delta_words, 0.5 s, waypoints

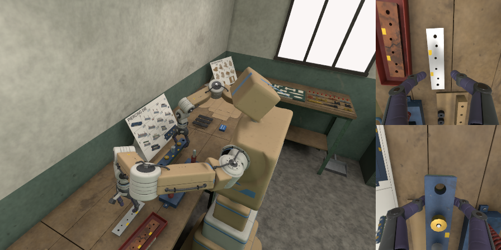R 17 882 1109, 1 100 1, 89 0 -45, 42, tips 0 -28 145, 0 31 146. L -209 860 611, 0 100 0, -90 0 44, 49, tips 0 33 146, 0 -33 147. Base. Camera 938, 4 55 84, 100 -7 0

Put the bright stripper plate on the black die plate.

R up 1 tipaway 0 close 15t500541479i500443463 L right 2 down 66 near 5 open 8t500504500i500496500 B500500500
